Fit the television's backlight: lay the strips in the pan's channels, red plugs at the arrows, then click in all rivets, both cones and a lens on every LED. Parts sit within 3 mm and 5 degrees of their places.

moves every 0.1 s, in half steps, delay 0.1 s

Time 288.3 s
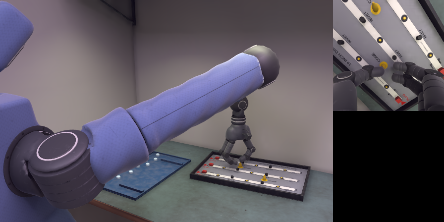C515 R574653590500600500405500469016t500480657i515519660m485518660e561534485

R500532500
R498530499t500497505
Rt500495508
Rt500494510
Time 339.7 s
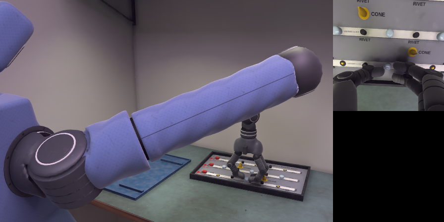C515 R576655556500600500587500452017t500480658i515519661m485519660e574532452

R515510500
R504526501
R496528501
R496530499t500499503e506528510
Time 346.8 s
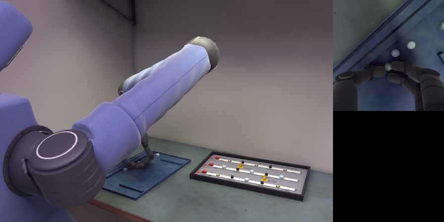C515 R464659601500600500598500521007t500483659i515515660m485509659e526529522

R498490499
R498478499
R505464495
R522452489
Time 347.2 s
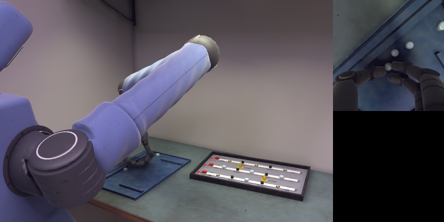C515 R464656601500600500598500521007t500483659i515515661m485509659e526528521

R547452482
R574460473
R590474467
R596484467498502499500
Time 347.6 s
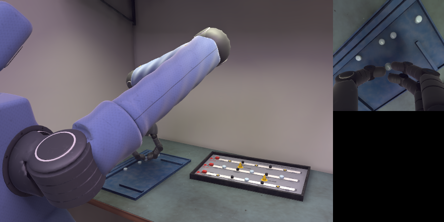C515 R477648597500600501598500521007t500483659i515515661m485509659e533522513

R597490465
R599494463498502499500e551498442
R599496463500502500500e550498439
R597496465
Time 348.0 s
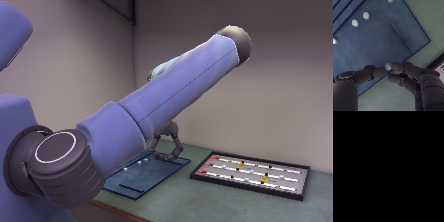C515 R499646589500600500598500520007t500483659i515515661m485509659e545521499

R597498465501502498500
R599498465
R599498465498502499500
R597498465498504499500e533506449
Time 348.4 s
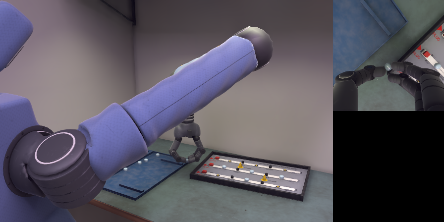C515 R522646581500600501598500519007t500483659i515515661m485509659e556521485

R596502467e530506450
R594506466e529512454
R583516469
R562526478
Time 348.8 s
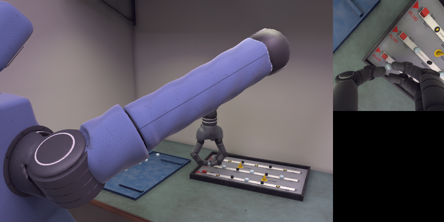C515 R543648573499600500599501517007t500483659i515515661m485509659e563523473

R537530487
R512528493
R499520498
hold
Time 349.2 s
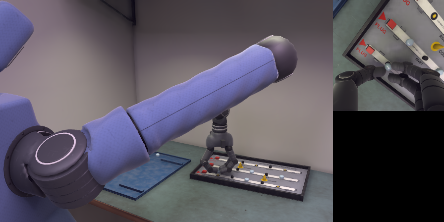C515 R550654571500600500599501517007t500483659i515515661m485509659e566527469

hold
hold
hold
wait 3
R496502499
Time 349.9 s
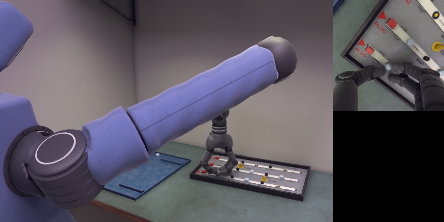C515 R550655571500600500599500517007t500483659i515515661m485509659e566527470

R496506499
R496506499
R498504499
Ri500496498
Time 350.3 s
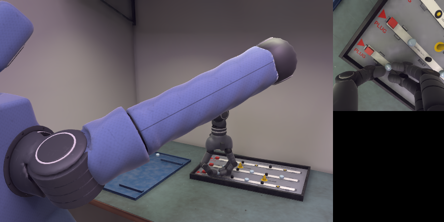C515 R550657571500600500599500517007t500483659i515514661m485509659e566528470

hold
hold
Ri500497498
Rt500501500i500499500
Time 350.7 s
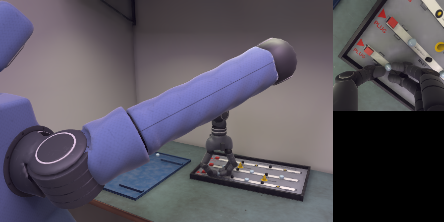C515 R550657571500600500599500517007t500483659i515514661m485509659e567528470

Rt500499500i500501500m500501500
Rt500498500i500502500m500503500
Rt500496500i500504500m500504500
Rt500496500i500505500m500508500
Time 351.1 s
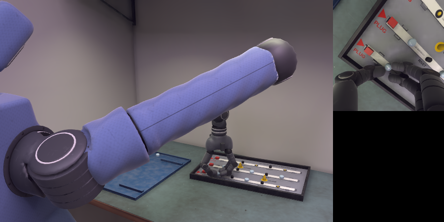C515 R550657571500600500599500517009t500481659i515515661m485511659e567528470

Rt500498500i500503500
Rm500506501
Rt500501500
hold
hold
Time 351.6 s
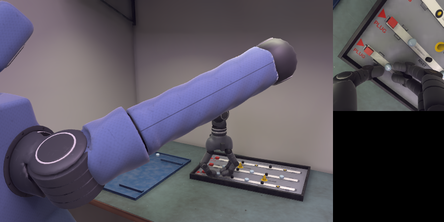C515 R550657571500600500599500517017t500479659i515519661m485519660e567528470

R498488499
R499480502
R508480508
R517490513
R511510511
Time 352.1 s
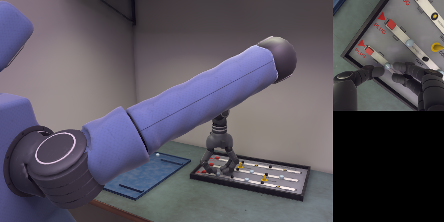C515 R551655571500600500599500517017t500479659i515519661m485519660e566527470

R501526504
R496528501
R498530499
R500530500t500497505
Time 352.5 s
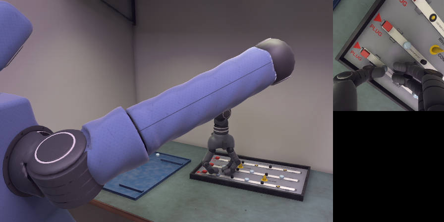C515 R552657573500600500598500517015t500482655i515519661m485519660e566529472

hold
Rt500495509
Rt500494511
Rt500493512
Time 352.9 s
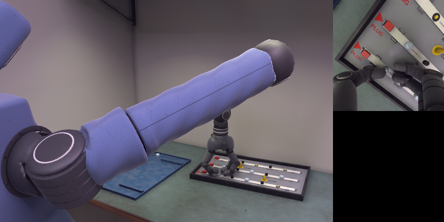C515 R552658573499600500598501518013t500483652i515519661m485519660e566530472

R504520499t500489512i500503499m500503500
R504512499t500488513e499502504
R502500499t500487513e498494501
R498480499t500487512i500501500e496488499
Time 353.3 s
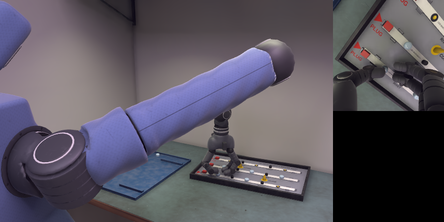C515 R552657573499600500598501517017t500481655i515521660m485521660e566529472

R491462502501502498500t500487510e494484498
R475456514501504498500
R459456528501510498500t500502497
R445472541499520498500t500508493
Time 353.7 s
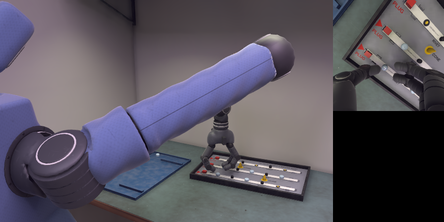C515 R551651575499600500599501516031t500468667i515522660m485522660e565525472

R439484549501528498500t500509492
R441492550500534500500
R447494543500536500500
R452498539500536500500
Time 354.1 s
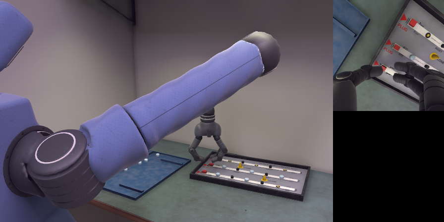C515 R539647585500600500600500496023t500476659i515522660m485522660e559525482

R452498539500534500500
R450498540500534500500e475514545
R450496538502536499500e473512544
R452496539502536499500e474514543
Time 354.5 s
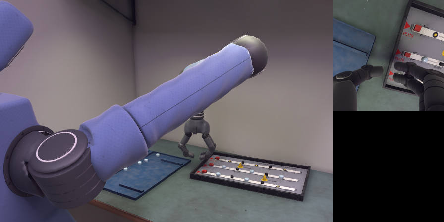C515 R529647594500600499595500469022t500477659i515522660m485522660e554527492

R452496539500534500500
R452498539500536500500
R450498538500536500500
R452496539502534501500
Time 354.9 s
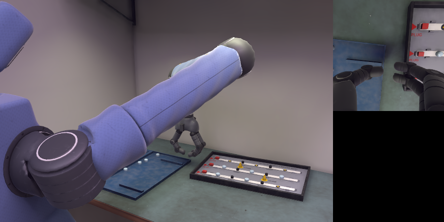C515 R518647603500600499583500444022t500477659i515522660m485522660e548530502

R450498540502534499500e461502545
R452498539501534498500e450486544
R450496540500536500500e454500545
R452498539500536500500
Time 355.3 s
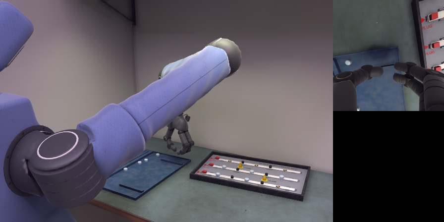C515 R508647612500600500565500424022t500477659i515522660m485522660e539529511

R452498539500536500500
R452498539502534499500e454502539
R450500540502534499500e445494541
R442502546502532501500
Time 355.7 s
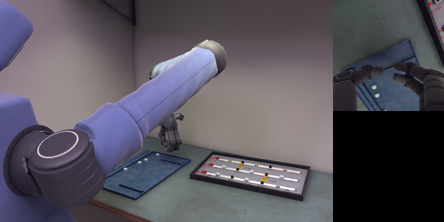C515 R498647621500600500542500409022t500477659i515522660m485522660e530530520

R438510551500530500500
R447522543501522498500
R460530532502512499500
R479528515502504501500
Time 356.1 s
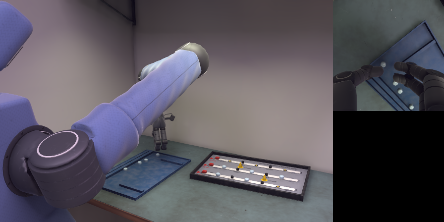C515 R486650631500600499522499402022t500477658i515522660m485522660e518534530

R491524502
R498512499
hold
hold
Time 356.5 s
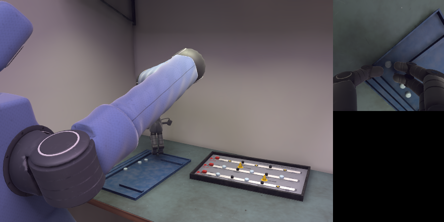C515 R484656634500600500520500402022t500477658i515522660m485522660e516538532

hold
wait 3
R498504499
R498512499
R498516499
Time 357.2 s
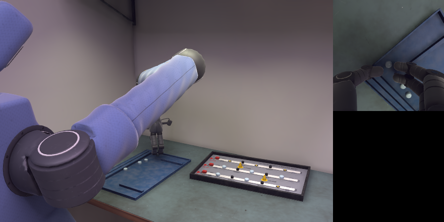C515 R484656634500600500520500402022t500477658i515522660m485522660e516539533

R499514498
R499508498
hold
hold
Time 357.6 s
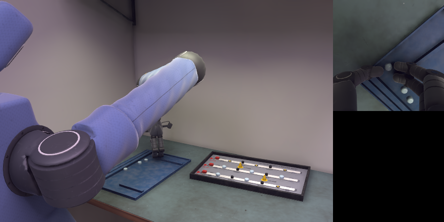C515 R484659634500600500520500402022t500477658i515522660m485522660e517541533

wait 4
Rt500503500i500495500m500495500
hold
Rt500503500m500495500
Rt500503500i500495500m500495500
Rt500503500i500495500m500495500
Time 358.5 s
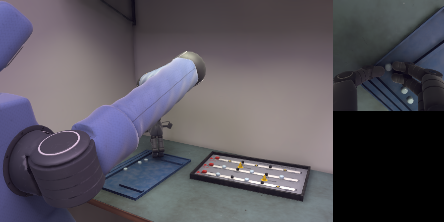C515 R484660634500600500520500402015t500480658i515517660m485517660e517541533

Rt500504500m500495500
Rt500504500i500495500m500495500
Rt500499500i500500499m500495500
Ri500500499m500495500
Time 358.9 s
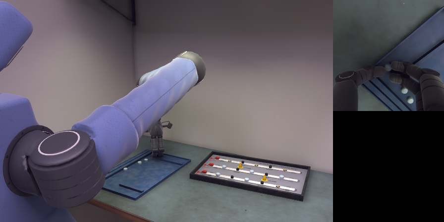C515 R484659634500600500520500402008t500482659i515514661m485512660e517541533

Rt500502498i500498498m500500499
Ri500497499m500500499
Rt500504499m500501499
Rt500503499
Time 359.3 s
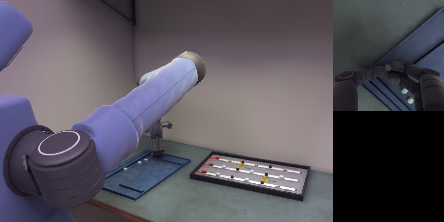C515 R484660634500600500520500402007t500482659i515514660m485509660e517541533

hold
R498490499
R498478499
R505462495
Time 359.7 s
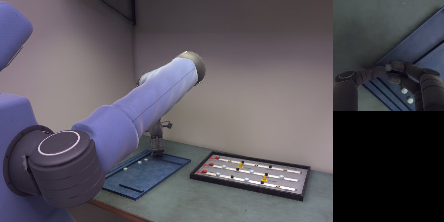C515 R484659634500600500520500402007t500482659i515515660m485509659e517540533

R522450489
R547452480
R574462471500502500500
R593476465500504500500e548484461
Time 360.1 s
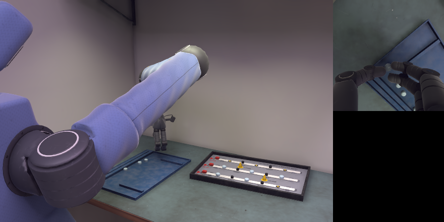C515 R489650632500600500520500402007t500482659i515515661m485509659e520535529

R597484463498504499500
R597488463498504499500
R597494463500506500500
R599496463500506500500
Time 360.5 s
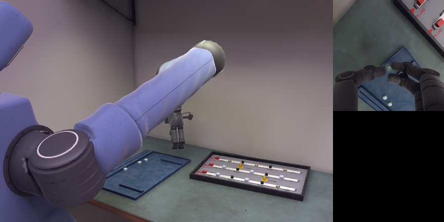C515 R508647625500600500517500402007t500482659i515515661m485509659e532531519

R598498461498506499500
R597496463
R597496463501504498500e537504463
R597496463501506498500e533502463
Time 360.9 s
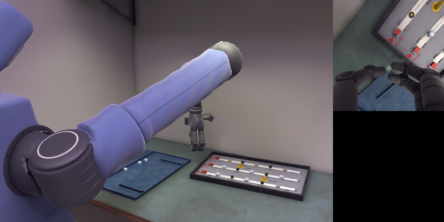C515 R534646615500600499513500401007t500483659i515515661m485509659e543532509

R600496461501506498500
R597496463500506500500
R597498463500506500500
R597498463
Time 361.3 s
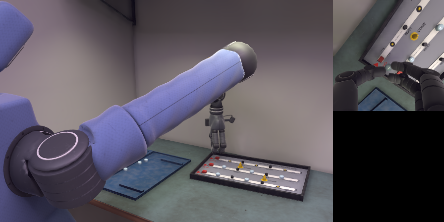C515 R556646607500600500509500400007t500483659i515515661m485509659e551532499

R599498463499504498500
R597500463499506498500
R596506462e516518486
R584516467501502498500e513520491
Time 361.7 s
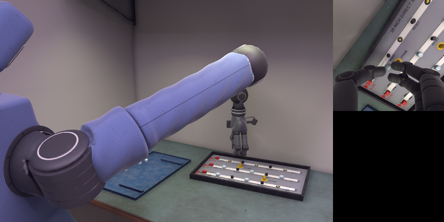C515 R578647598500600500505500400007t500483659i515515661m485509659e556534493

R563526476e509524498
R537532485
R512526495
R501516498
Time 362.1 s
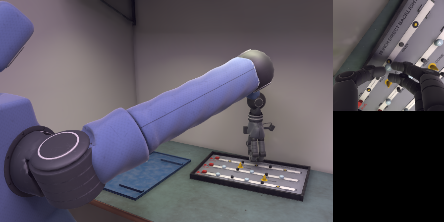C515 R592652593500600500504500400007t500483659i515515661m485509659e559538490

R496506499
hold
hold
hold
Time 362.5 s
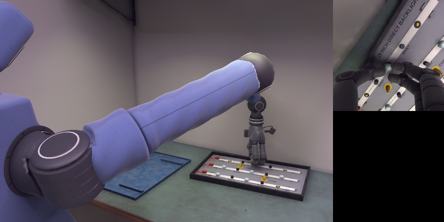C515 R593655593500600500504500400007t500483659i515515661m485509659e559539490

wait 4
R501500498
R501504498
R500504500
R498502499
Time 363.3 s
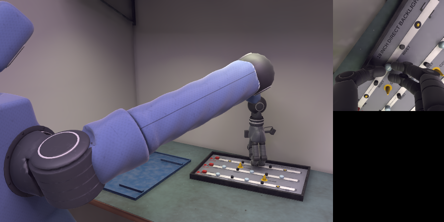C515 R594656593500600500504500400007t500483659i515515661m485509659e559540491

R498500499
hold
hold
hold
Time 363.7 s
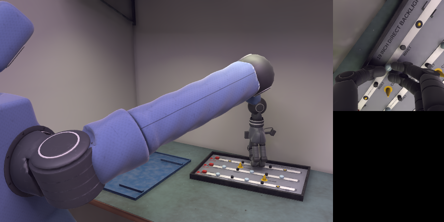C515 R594657593500600500504500400007t500483659i515515661m485509659e559540491

Rt500501500i500498499
Rt500499500i500499500
Rt500498500i500502500m500502500
Rt500497500i500503500m500503500
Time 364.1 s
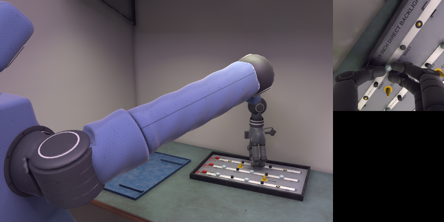C515 R594657593500600500504500400007t500482659i515515661m485509659e559540491

Rt500496500i500505500m500508500
Rt500498500m500508501
hold
hold
